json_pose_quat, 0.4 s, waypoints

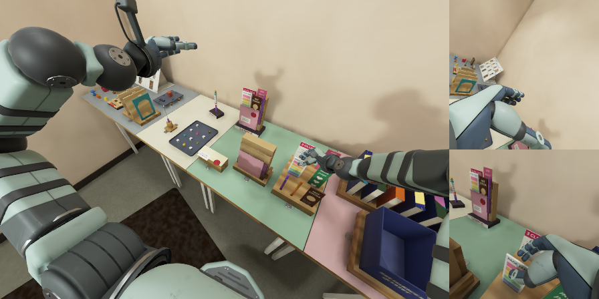R 614 -104 156, 8 53 -84, 99 -15 0, 26, tips 13 20 105, 20 58 106, 5 59 105, -9 34 55. L 508 306 553, 85 -52 -7, -51 -85 11, 81, tips 13 10 103, 18 -89 104, 3 -89 105, -11 -90 102. Base. Camera 127 32 673, 61 26 -75, 39 -92 0
{"right": {"position": [0.614, -0.104, 0.156], "rotation": [0.184, -0.729, -0.625, -0.213], "gripper": 0.026, "thumb": [0.013, 0.020, 0.105], "index": [0.020, 0.058, 0.106], "middle": [0.005, 0.059, 0.105], "ring": [-0.009, 0.034, 0.055]}, "left": {"position": [0.508, 0.306, 0.553], "rotation": [0.220, 0.714, -0.161, 0.645], "gripper": 0.081, "thumb": [0.013, 0.010, 0.103], "index": [0.018, -0.089, 0.104], "middle": [0.003, -0.089, 0.105], "ring": [-0.011, -0.090, 0.102]}, "base": [0.000, 0.000, 0.000]}

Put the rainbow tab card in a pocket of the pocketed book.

{"right": {"position": [0.614, -0.105, 0.154], "middle": [0.005, 0.058, 0.105], "ring": [-0.009, 0.034, 0.056]}, "left": {"rotation": [0.219, 0.714, -0.161, 0.645]}}
